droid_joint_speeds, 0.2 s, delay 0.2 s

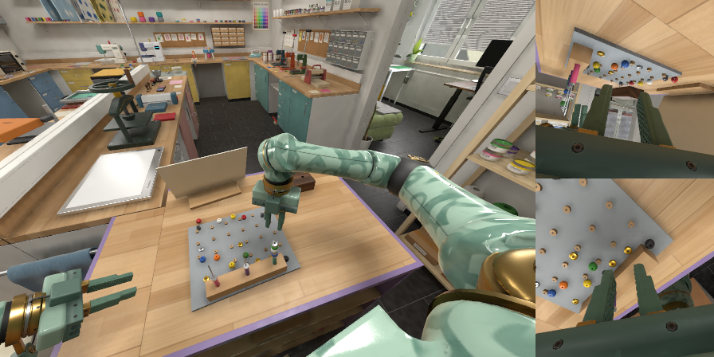R joints 71 46 -68 118 126 -122 -28, 391 -176 140, -11 9 -99, -65 -76 0, 23. L joints 90 72 -114 119 -55 27 101, 403 185 111, 21 -79 -57, 97 26 -1, 30. Torso joints 357. Base. Head -25 41. Camera 136 -36 553, 69 -32 -65, -43 -90 0

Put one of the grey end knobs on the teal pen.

[-0.23, -0.39, 0.22, -0.82, -0.53, -0.09, -0.99, 0.79, 0.00, 0.00, 0.00, 0.00, -0.01, 0.00, 0.01, 0.73, 0.000, 0.000, 0.000, 0.00, 0.00, 0.00]
